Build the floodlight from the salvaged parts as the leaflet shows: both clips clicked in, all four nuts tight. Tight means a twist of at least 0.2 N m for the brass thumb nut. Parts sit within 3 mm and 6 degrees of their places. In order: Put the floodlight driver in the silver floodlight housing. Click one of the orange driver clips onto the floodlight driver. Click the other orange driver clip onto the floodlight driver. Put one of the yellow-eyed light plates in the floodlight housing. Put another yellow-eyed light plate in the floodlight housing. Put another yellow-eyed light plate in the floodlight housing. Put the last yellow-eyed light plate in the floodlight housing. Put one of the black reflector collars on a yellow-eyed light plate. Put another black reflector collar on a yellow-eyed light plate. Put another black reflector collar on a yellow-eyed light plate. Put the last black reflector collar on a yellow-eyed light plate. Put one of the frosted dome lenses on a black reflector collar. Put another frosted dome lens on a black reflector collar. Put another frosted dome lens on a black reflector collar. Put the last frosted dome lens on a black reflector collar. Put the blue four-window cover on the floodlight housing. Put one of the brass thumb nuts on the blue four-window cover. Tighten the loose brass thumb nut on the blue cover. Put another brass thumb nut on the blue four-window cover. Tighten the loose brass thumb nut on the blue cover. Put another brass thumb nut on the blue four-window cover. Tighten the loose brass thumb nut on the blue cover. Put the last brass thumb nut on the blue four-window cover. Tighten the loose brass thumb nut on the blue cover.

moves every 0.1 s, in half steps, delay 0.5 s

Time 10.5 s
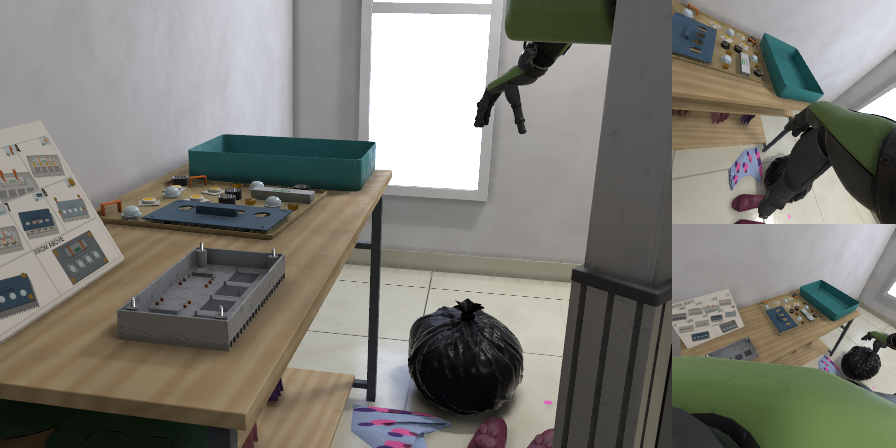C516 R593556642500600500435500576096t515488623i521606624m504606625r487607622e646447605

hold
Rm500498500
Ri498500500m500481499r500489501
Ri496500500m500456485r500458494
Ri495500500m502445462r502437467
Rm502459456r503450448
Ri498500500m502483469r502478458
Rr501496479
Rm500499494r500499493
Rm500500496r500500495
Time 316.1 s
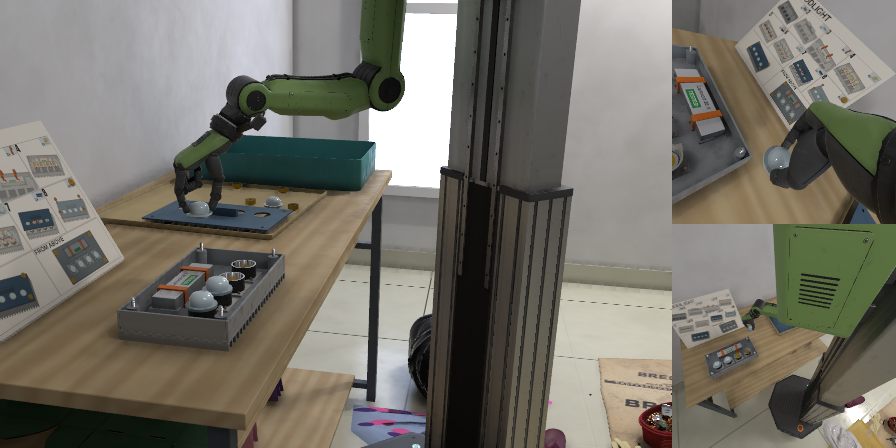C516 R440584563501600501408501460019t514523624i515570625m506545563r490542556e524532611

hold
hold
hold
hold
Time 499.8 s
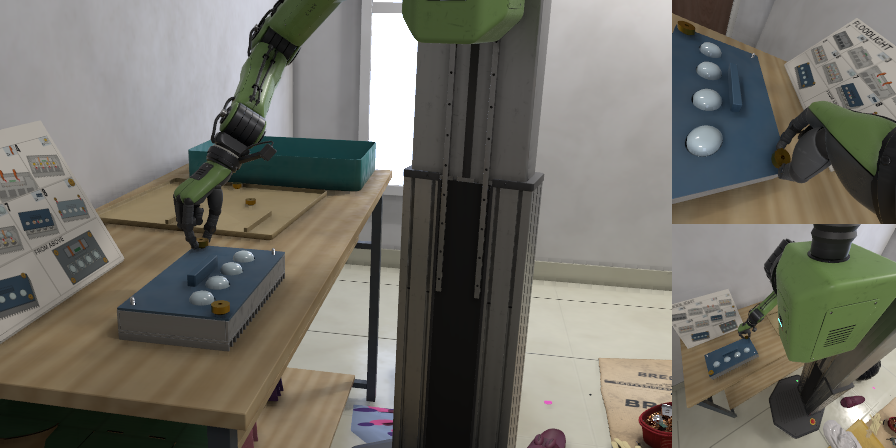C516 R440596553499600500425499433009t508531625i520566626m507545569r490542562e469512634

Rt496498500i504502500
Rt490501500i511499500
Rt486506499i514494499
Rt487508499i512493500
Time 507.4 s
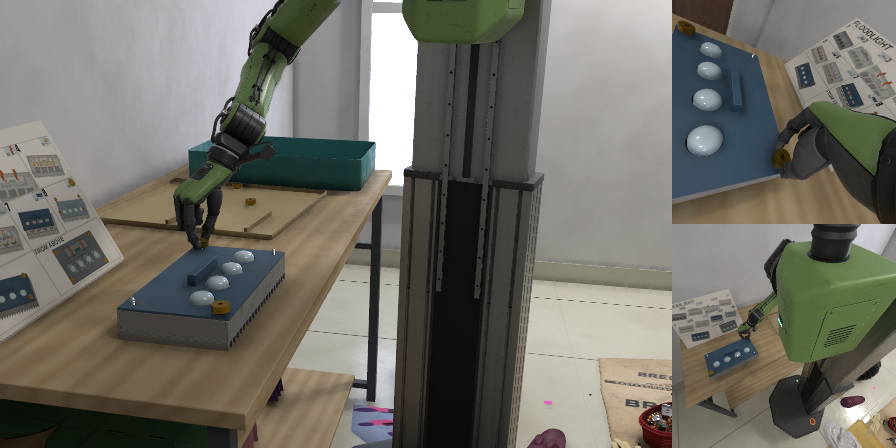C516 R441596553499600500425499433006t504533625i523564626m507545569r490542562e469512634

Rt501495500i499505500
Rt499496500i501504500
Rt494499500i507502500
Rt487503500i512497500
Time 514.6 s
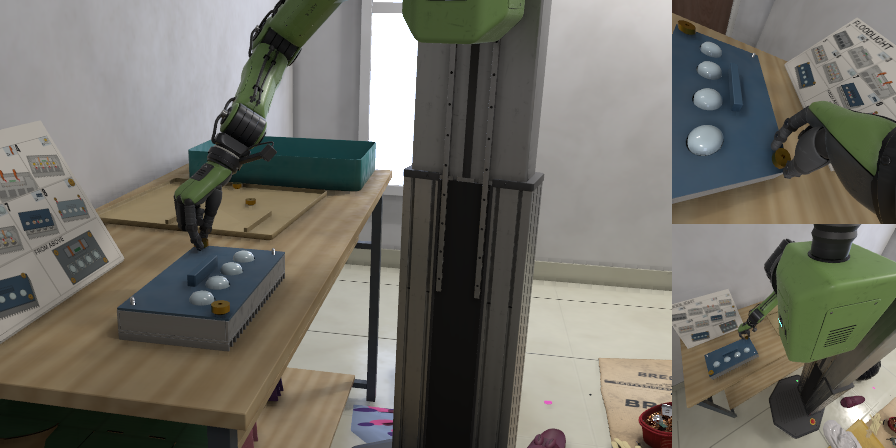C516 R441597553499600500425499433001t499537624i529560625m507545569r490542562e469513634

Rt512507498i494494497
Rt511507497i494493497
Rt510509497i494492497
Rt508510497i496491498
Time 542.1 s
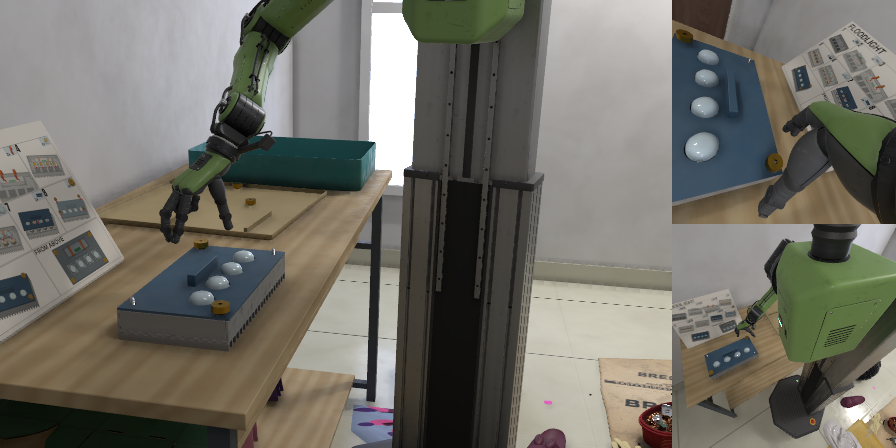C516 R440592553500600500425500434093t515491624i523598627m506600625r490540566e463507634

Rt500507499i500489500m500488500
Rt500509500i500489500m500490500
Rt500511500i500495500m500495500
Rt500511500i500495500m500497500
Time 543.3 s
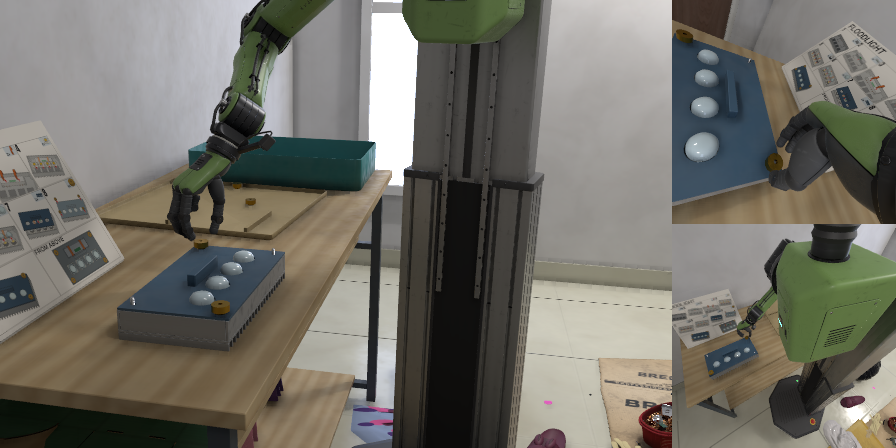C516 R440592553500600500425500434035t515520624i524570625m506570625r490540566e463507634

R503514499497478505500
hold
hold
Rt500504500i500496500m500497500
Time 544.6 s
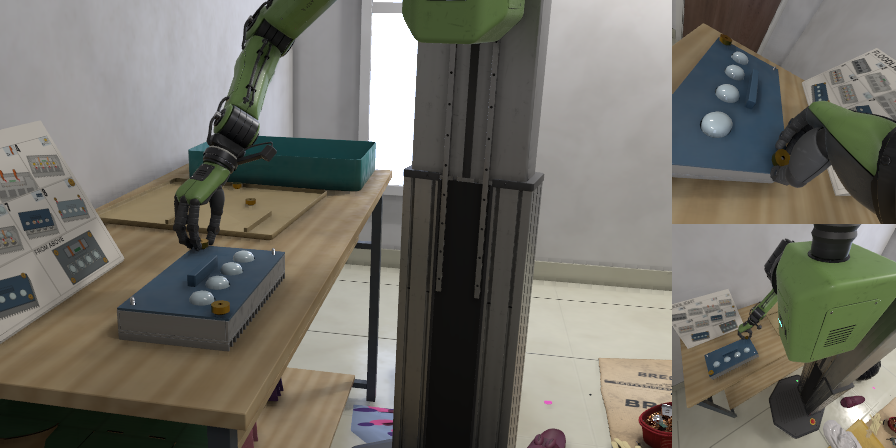C516 R441597553496600496445495417023t515527625i524564626m506566625r490540566e465508635

Rt503532487r500500497
Rt503525491i497485495m499487495r500500497
Rt503522493i497487496m500489496
Rr500500497
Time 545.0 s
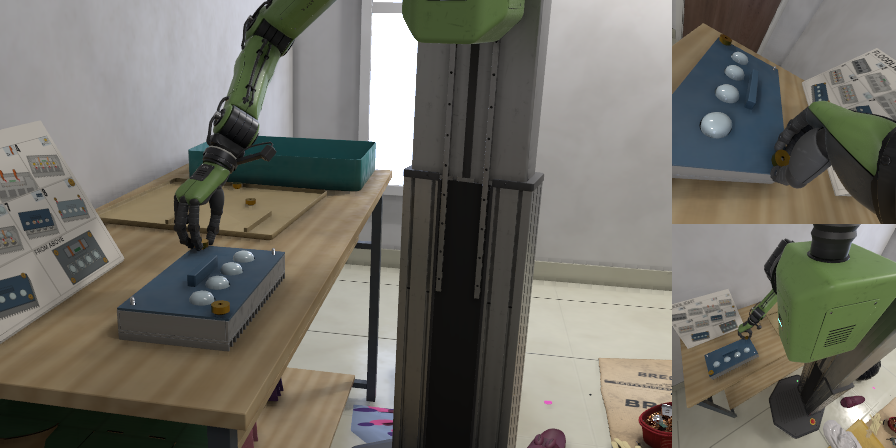C516 R441597553496600496445495417020t515528624i524562626m506564625r490540565e465508635

hold
R500500500500502500500t503523492i497487495r500501497
R500500500502518497500
R498500499504536493500
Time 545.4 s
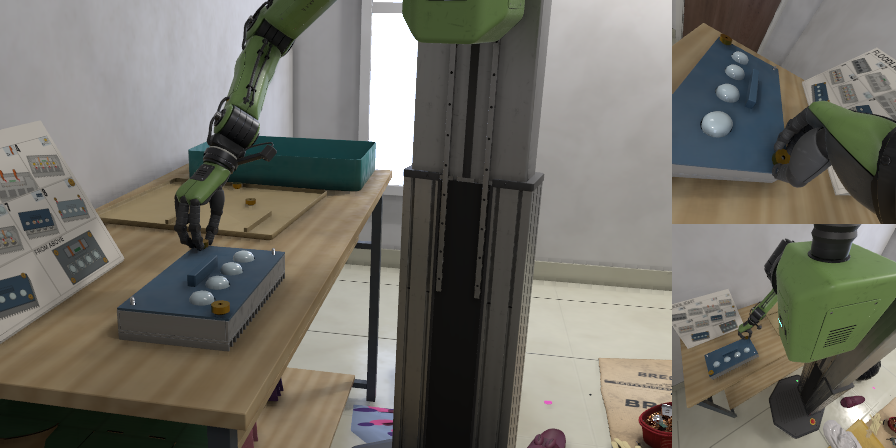C516 R441597553496600496445495417018t515530624i525561625m506564625r490540561e465508635

R498500499504544493500r500501499
R497500501504546493500t504526490i497487495m499487494r500501499
R497500501504544493500t505529488i497486494m499485493r500501499
R496500503505542496500t507532486i497485494m498483492r500501499
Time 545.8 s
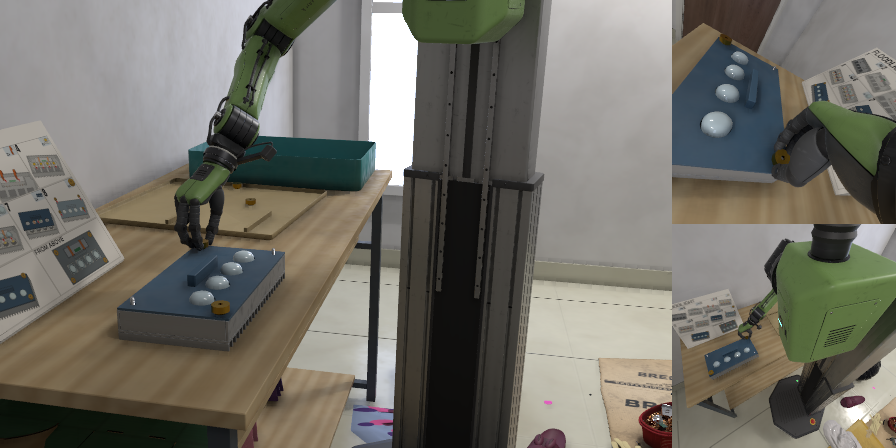C516 R441597553496600497443495418018t515529624i525561626m507564625r490541558e466509635

R495500504503542495500
R495500504503544495500t509532487i496487495
R495500504502530497500t510531487
R497500505
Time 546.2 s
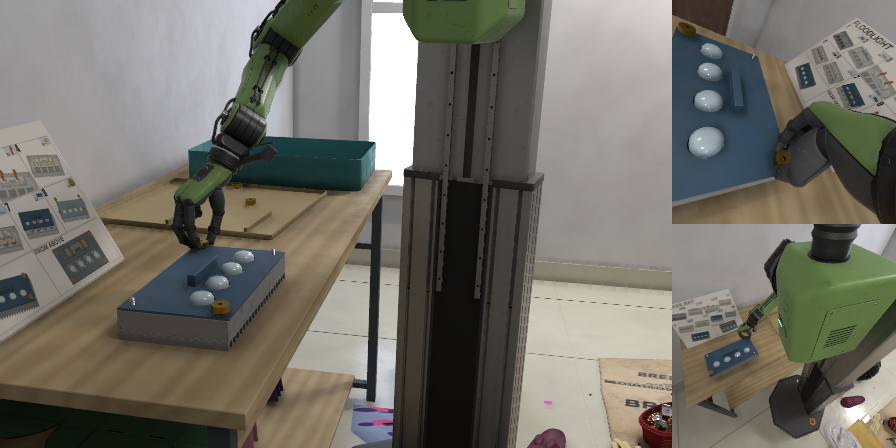C516 R441597552501600499420500440017t513530624i524560625m507565625r490542557e471516633

Rt512532486i497486494
hold
hold
hold
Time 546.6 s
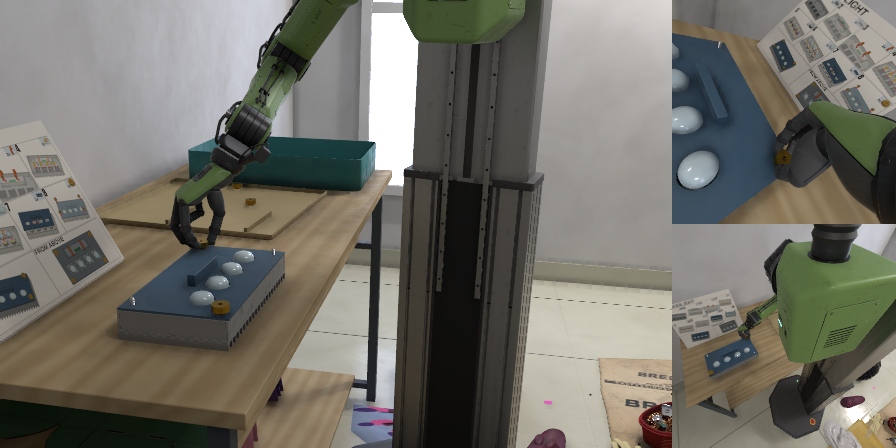C516 R441597552505600500406505466016t511530624i525559625m505564625r490543556e475522630

hold
Rt512533486i496484494
hold
hold
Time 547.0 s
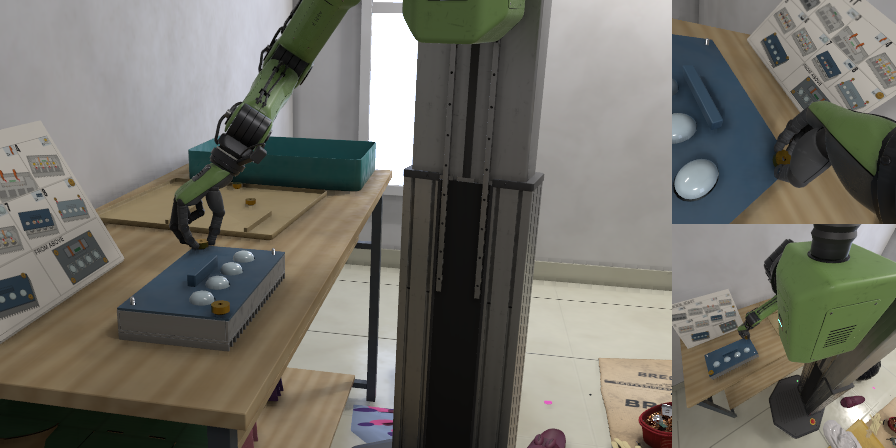C516 R441597552505600500406505468016t512530624i525560625m505564624r490543556e475522630

R499500502
hold
R501500503501488503500t513533485m500485493
R501500503500474504500
R501500503500468504500
R502500501500472504500
R502500501499482502500i495482492m501486494
hold
Rt506532486
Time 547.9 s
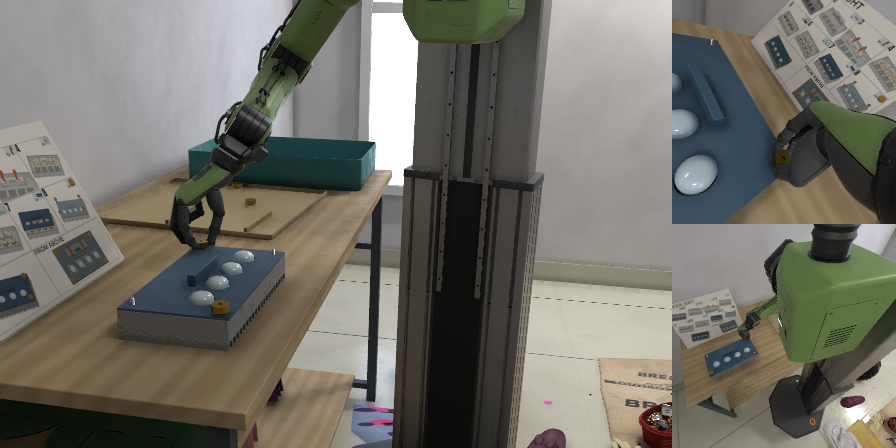C516 R440597552504600501409504459017t514530624i525560625m505563624r490543556e474520631

hold
Rt504525491i497484494m500489495
Rt502510497i499494498m500496498
Rt500499500i500501500m500501500
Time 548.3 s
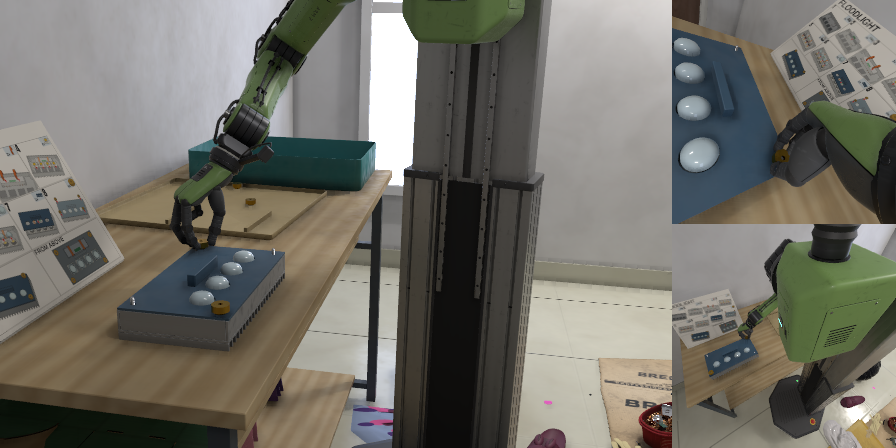C516 R441597553502600500416501446017t518530624i525562626m505563624r490543556e472517633

Rt501498500i500502500m500502500
Rt501497500i499503500m500503500
Rt501497500i499504500m500503500
Rt499495500i499507500m500507500r500498504
Rt498496500i500505499r500499505
Rt497498500m501502500r500499505
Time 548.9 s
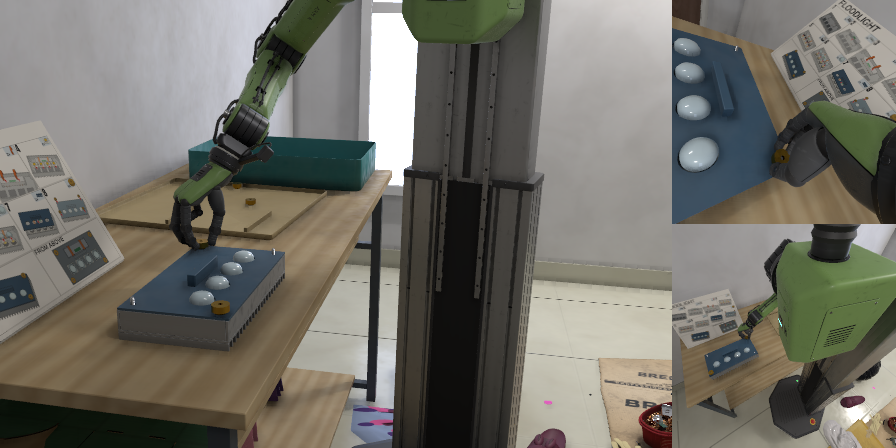C516 R441597553502600500416502446020t518529624i525563626m506564625r490543556e472517633

Rr500499506
hold
Rt499500500r500499504
Ri499500501m500500501
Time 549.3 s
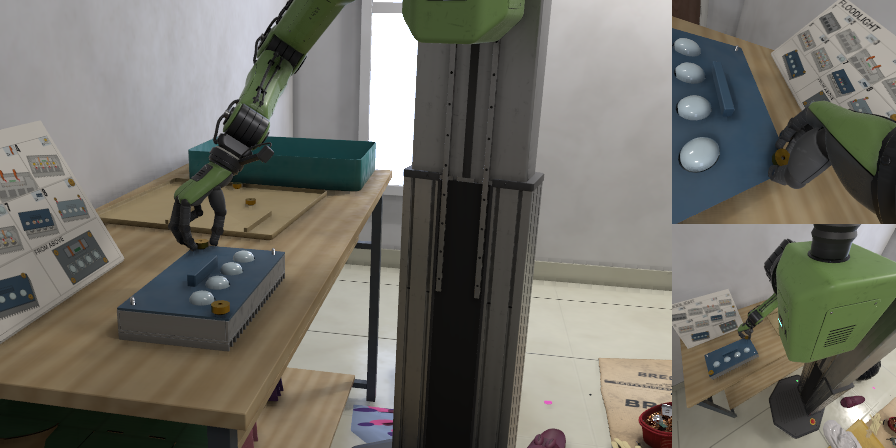C516 R441597552502600500416502446030t518524624i524569626m506570625r490542558e472517632

hold
hold
R500500500498478503500
R500500500496456507500
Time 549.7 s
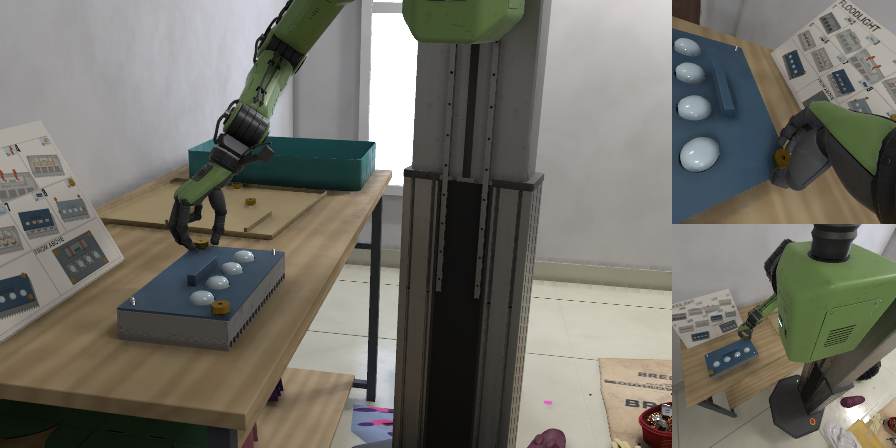C516 R441597552502600500416502446032t516523624i524571625m507571625r490540565e472517632

R501500503496446507500
R501500503496450507500
R501500503497468505500
hold
hold
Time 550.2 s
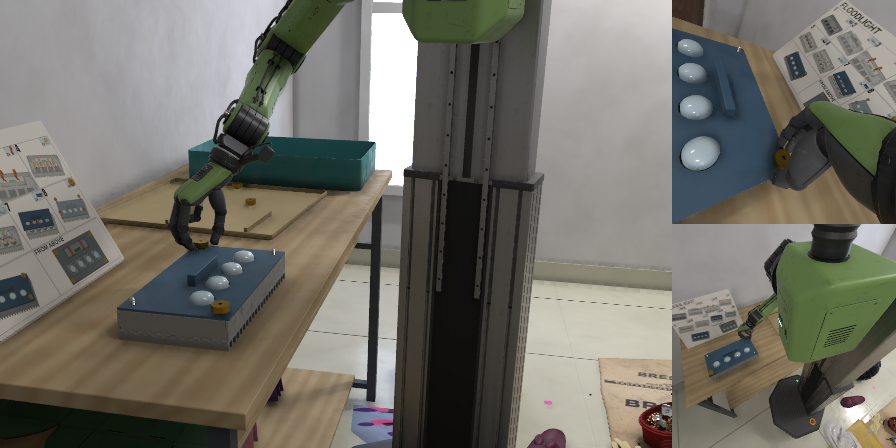C516 R441597552500600500422500437032t515523624i523571626m507571626r490540566e469513634

Rt500504500i500495500m500495500
Ri500494500m500494500
Rt500504500i500494499m500494499
Rt500504500i500494499m500494499
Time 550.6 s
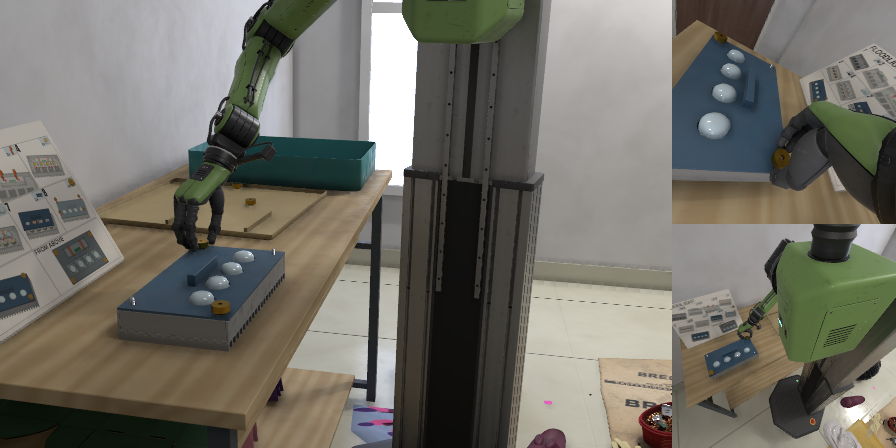C516 R440597553496600497444495418032t515523624i523571626m507571626r490540566e465508635

Ri500497500m500499500
Rt500499500i501500500
Rt501512496i499495498m499494497r500500499
Rt502524492i498488496m499488495r500500497
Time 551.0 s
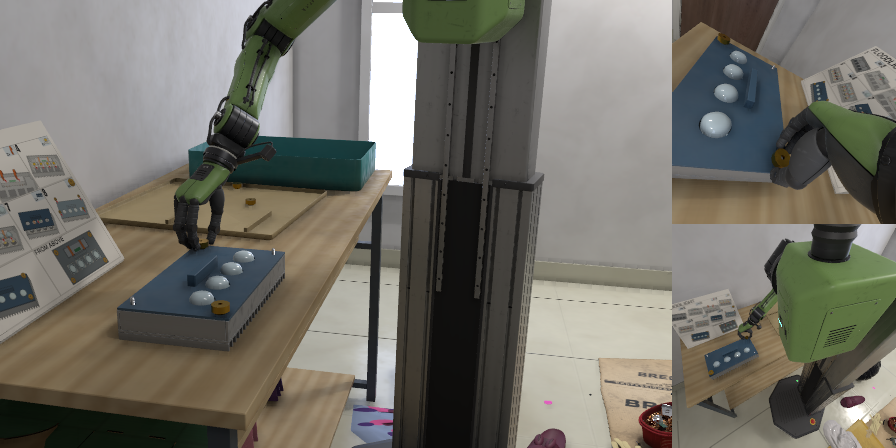C516 R440597553496600497443495418024t515526624i523566626m507566626r490540566e465508635

Rt503532487i497484494m499484492
Rt503530488r500500497
Rt504530487i498484494m500484493r500500497
hold
Rm499484493r500500497
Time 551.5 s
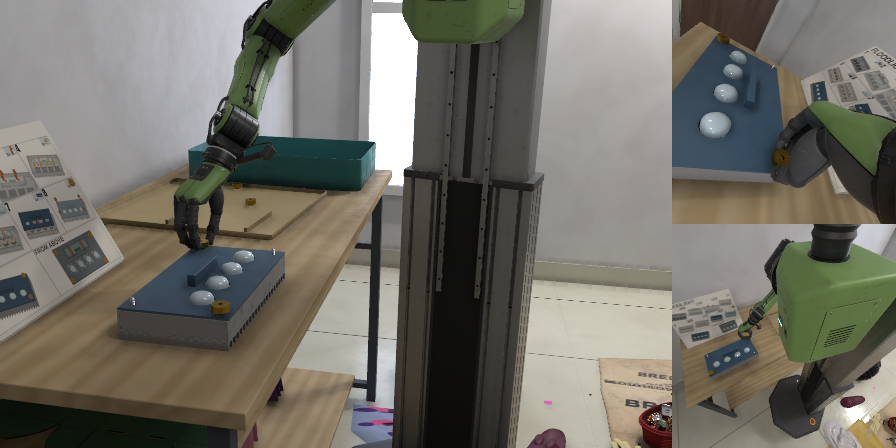C516 R440597553496600497443495418020t515529624i524564625m506564625r490540565e465508635

R501498498500502500500
R499498497501516498500r500501497
R499500497503530495500
R499500497503538495500
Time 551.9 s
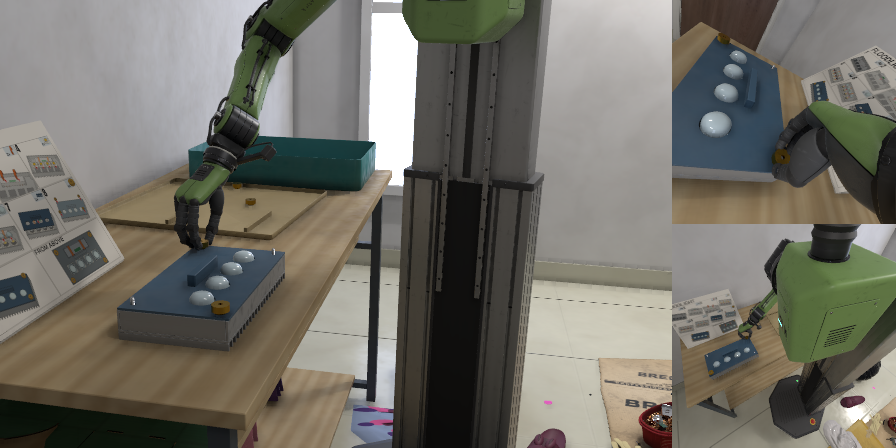C516 R440597553496600497443495418017t515531624i524563625m507563625r490540561e465508635

R498500499503538495500r500501498
R498500499503538495500
R497500501503538495500t509531487i497486495r500501499
R497498501503538495500
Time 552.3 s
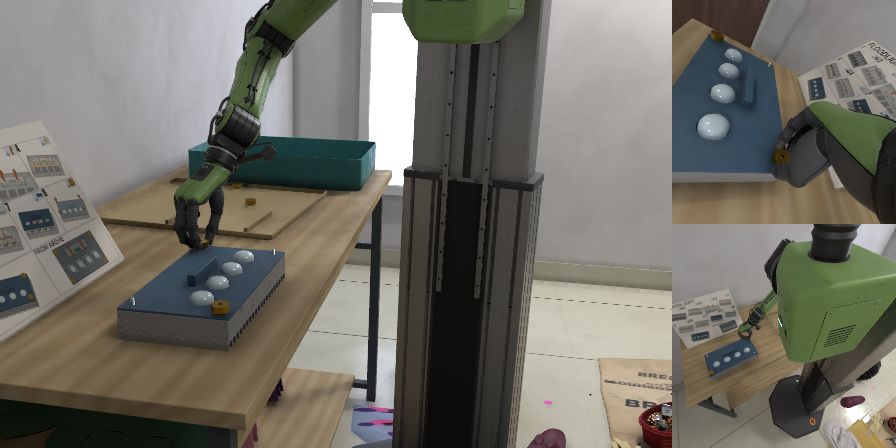C516 R441597553498600498435497424017t514530623i525562625m505563625r490541558e467510634

R498498499503536495500t513531487r500501500
R500498500502522497500
R501498498501508498500
Rt515531487i496485494
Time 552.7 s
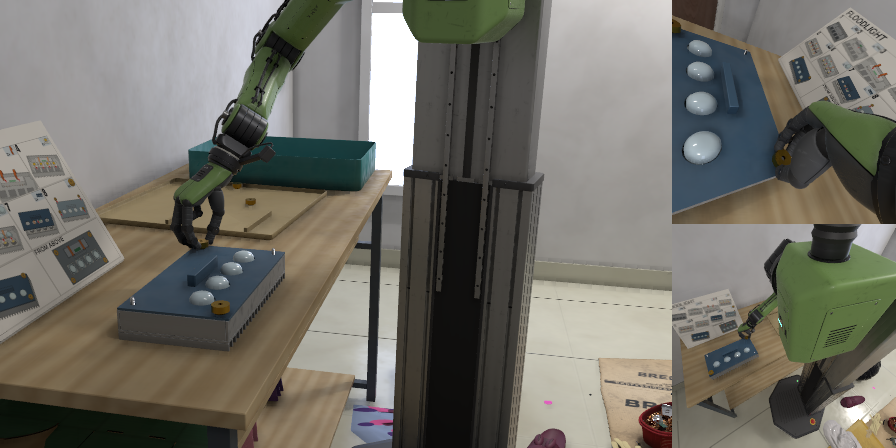C516 R441597552501600500416501445016t509530623i525561624m505563625r490542556e472516633

hold
Rt516532487
hold
hold
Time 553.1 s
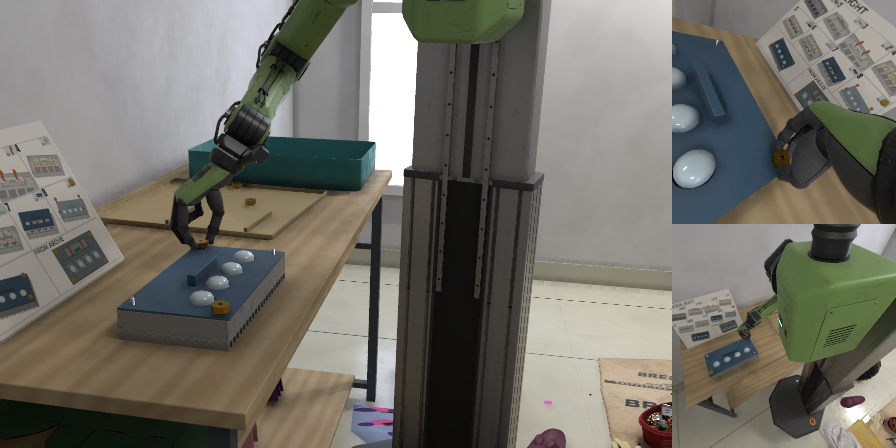C516 R440597553504600501408504460016t508530623i525561625m505562624r490543556e474520631

Rt515533486i496484494m500486494
hold
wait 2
R501500498500500500500
R501500498499486502500
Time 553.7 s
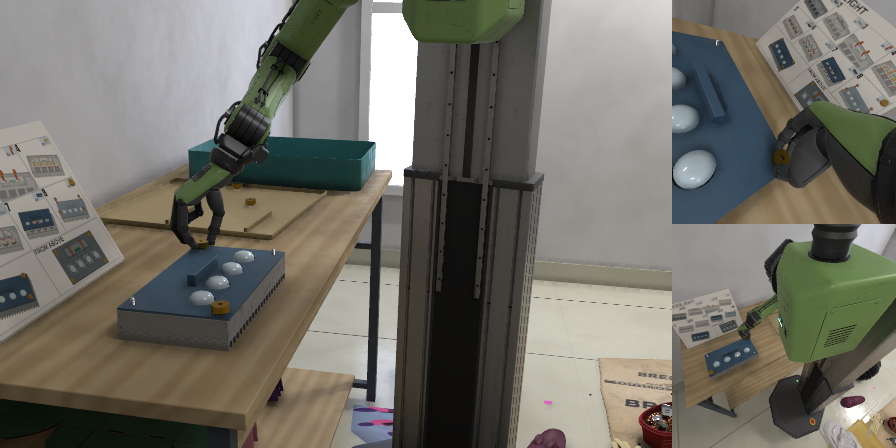C516 R440597553504600501409504460017t515529624i525561625m505562625r490543556e474520631

R502500501498472503500
R503500499498468503500
R504500497498474503500t507532486i496483493
R504498497499484502500
Rt504531486
hold
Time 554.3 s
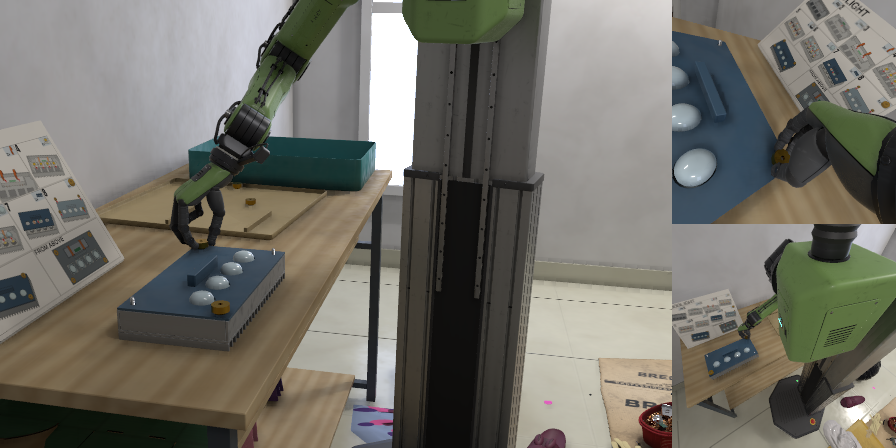C516 R440597553503600501412503453017t517530624i525562625m505562625r490543556e472518632

Rt502531487
R501500498500500500500
hold
hold
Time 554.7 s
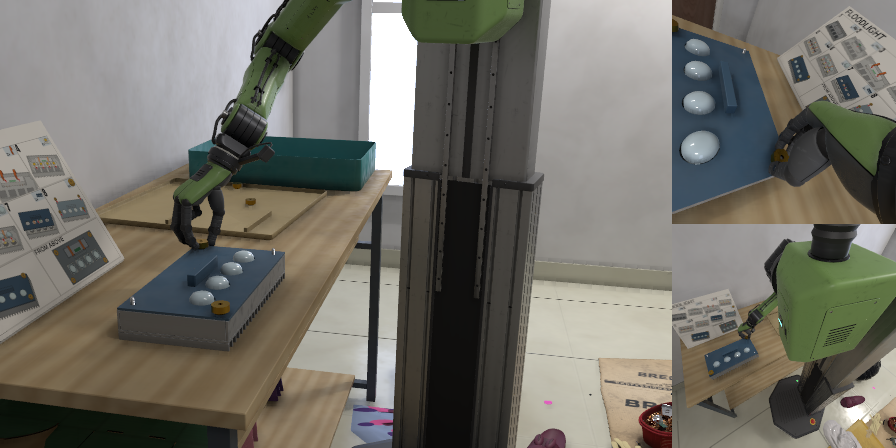C516 R440597553500600500421500439017t520530624i524563625m505561625r490543556e470514633

Rt501531487
R500500500500500500500
hold
hold
Rt500531487m501487494
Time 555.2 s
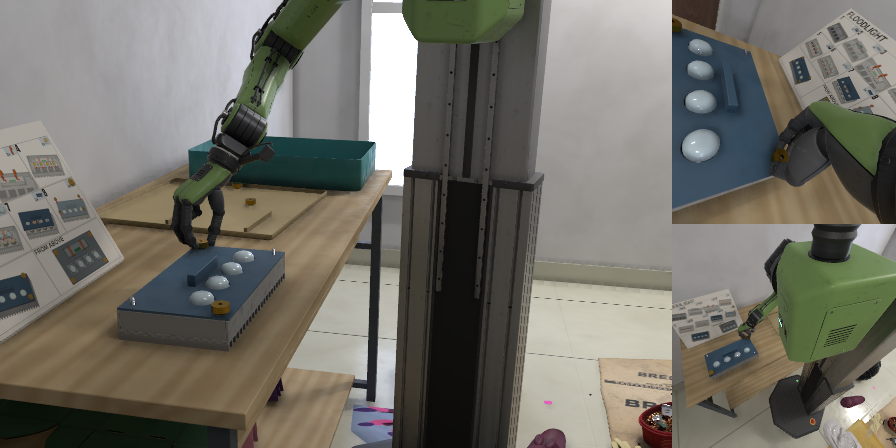C516 R440597553500600500421500439017t519530624i523563625m505561625r490543556e470514633

Rt499529488i497483493
Rt499515495i499492497m500494497
R501500498t501500500i501500500m499500500
Rt500499500i500502500m499501500
Rt500498500i499503500m500503500
Rt500497500i499504500m500504500
Rt499494500i500505500m500507500r500499503
Rt497495500i500503500r500498506
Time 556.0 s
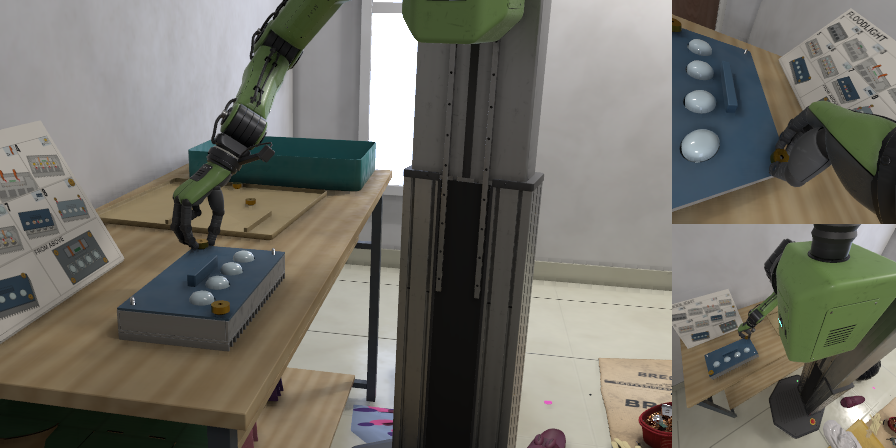C516 R440597553500600500421500439018t519530624i524564625m506562625r490543556e470514633

Rt497498500m501504500r500497507
Rm501501500r500499506
Rt498501500r500500504
hold
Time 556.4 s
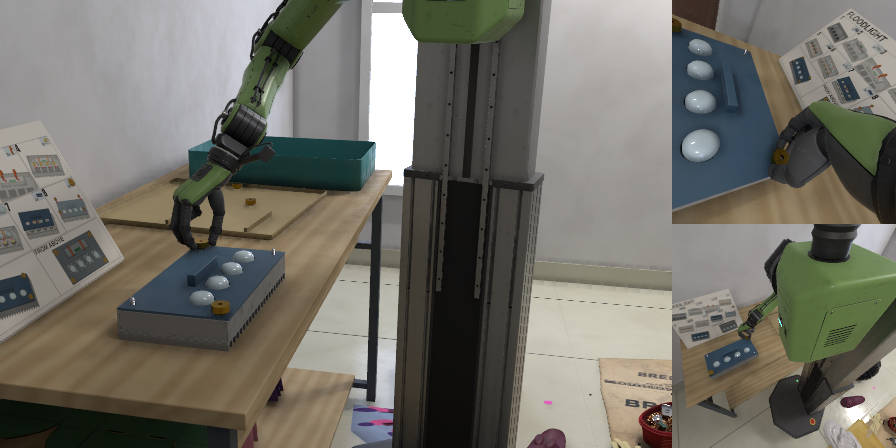C516 R440597553500600500421500439025t519526624i523568625m505566625r490543556e470514633

hold
Rr500500501
hold
hold
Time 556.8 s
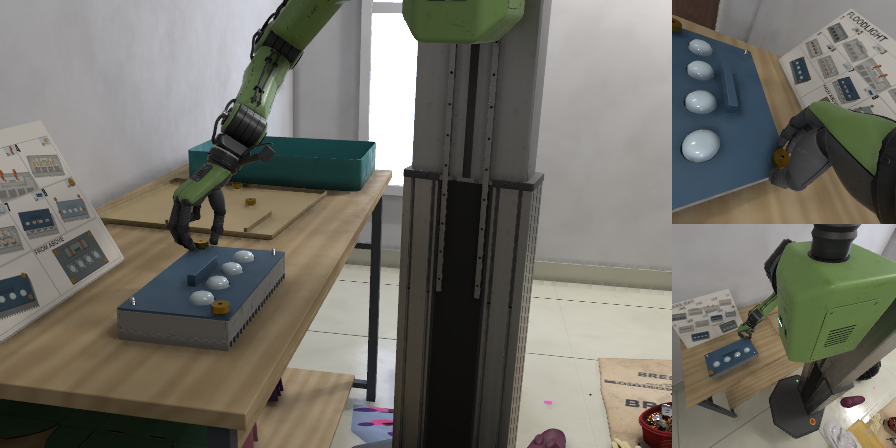C516 R440597553500600500421500439032t516523624i523570625m506570625r490540564e470514633

R501500503500502500500
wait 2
R501500498500496500500t500499500i500501500m500501500
R501500498498482503500
R503500499497466505500
R503500499496458507500
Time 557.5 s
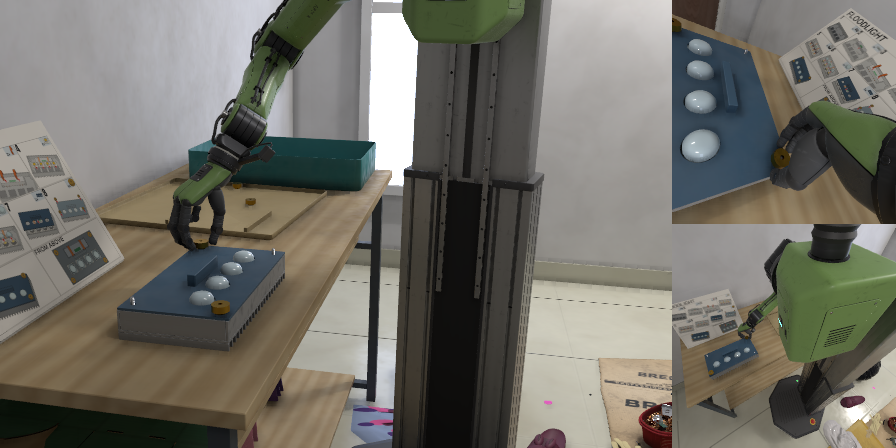C516 R440597553500600500420500439031t515523624i523570625m506570625r490541566e470514633

R503498499494458506500
R502498501496474503500
hold
hold
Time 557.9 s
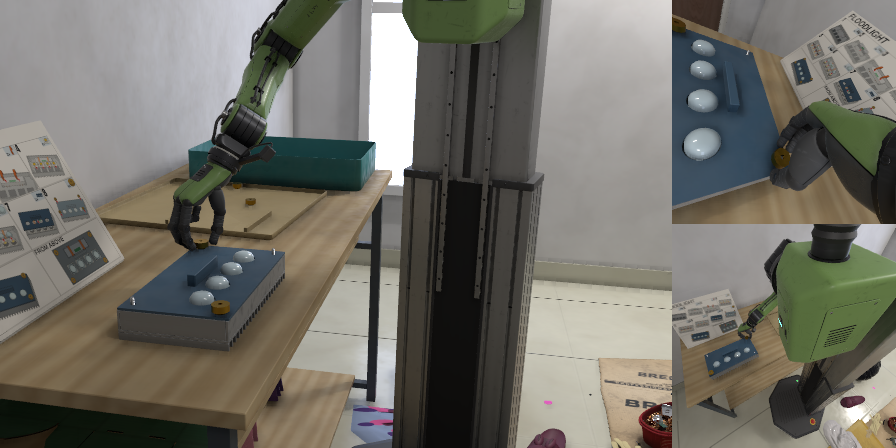C516 R440597553499600499426499432033t515523624i523571625m506571625r490541566e468512634

R500500500500500500500
hold
Rt500504500i500497500m500496500
Rt500505500i500496500
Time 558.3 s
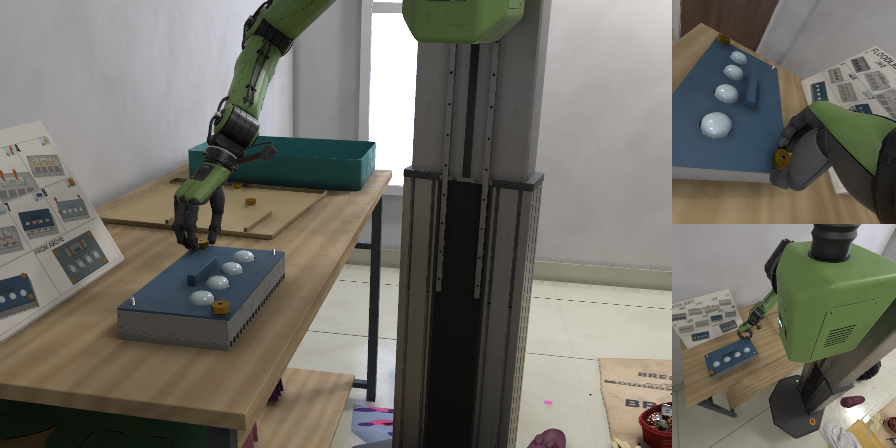C516 R441597553496600496444495417033t515523624i523571625m506571625r490541566e465507635

Ri500496500m500495500
Rt500504500i500496500m500495500
Rt500503500i500496500m500495500
Rt500504500i500496500m500498500
Rt500501500i501500500
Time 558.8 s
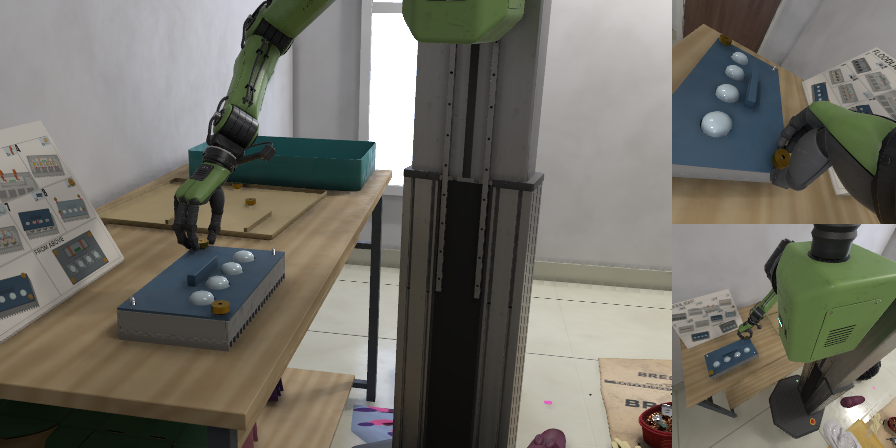C516 R441597553496600496445495417028t515526624i523568625m506568625r490541566e465507635

Rt501512496i499495498m500494497r500500499
Rt503525491i498489496m500488495r500500497
Rt504533486i498485494m499484492
Rt503531487i498485495m499484493r500500497
Rt502524491i498489496m499487495r500500497
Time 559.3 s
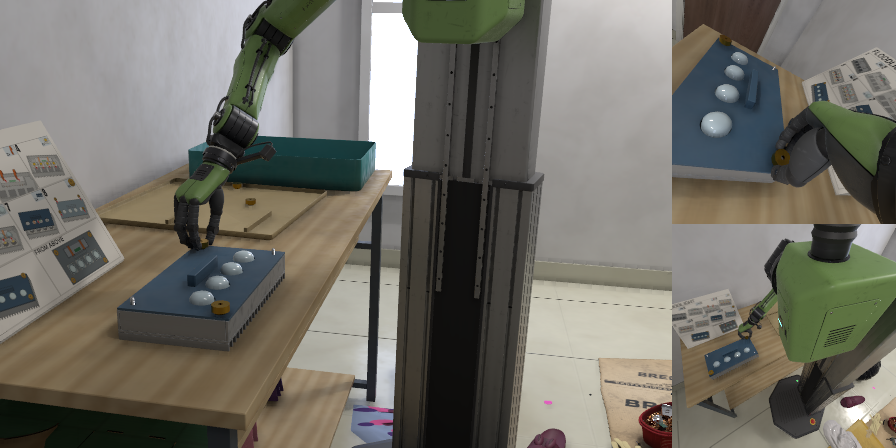C516 R441597553496600496444495417021t515529624i524564625m506565625r490541566e465507635

Rt502521493i498490497m500489496
Rr500500497
hold
R501500498500502500500r500501497
R501500498503516499500
R499500497505530496500
